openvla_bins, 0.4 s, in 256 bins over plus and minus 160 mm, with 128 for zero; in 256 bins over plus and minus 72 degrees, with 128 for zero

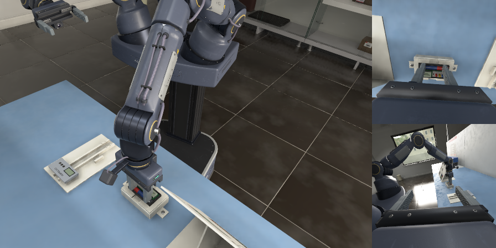R -378 -320 865, 73 54 -42, -69 53 -50, 110. L -117 170 685, -8 75 66, -76 -47 44, 43. Base. Camera 636, 7 -75 -66

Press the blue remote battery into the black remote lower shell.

128 128 128 128 128 128 255 127 129 129 128 128 128 135 128 128 128
